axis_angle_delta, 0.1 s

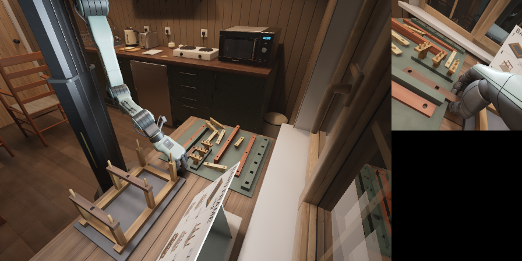R 437 -355 -22, 4 8 -100, 85 -52 -1, 19, tips 19 35 149, 31 72 151, 8 73 150, -14 48 79. Base. Camera 533 -960 594, -1 82 -57, 100 1 -2

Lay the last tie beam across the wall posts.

position: -0.1 0.1 0.4; gripper: 0.1; thumb: 0.4 3.5 -1.3; index: -0.3 -1.8 -0.7; middle: -0.1 -1.5 -0.7; ring: 0.0 0.0 -0.4
base: 0.0 0.0 0.0
